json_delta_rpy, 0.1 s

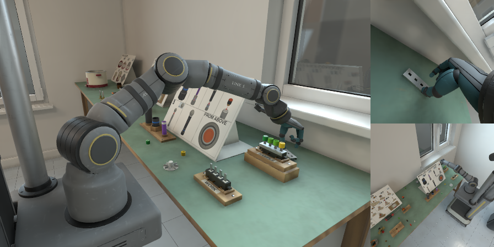R 683 -68 40, 3 -2 -100, 90 -43 3, 19, tips 12 17 105, 13 62 106, 5 36 63. Base. Camera -9 -498 379, 50 80 -33, 85 -53 -1

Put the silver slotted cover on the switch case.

{"arm": {"position": {"x": -0.3, "y": -0.3, "z": -8.4}}}
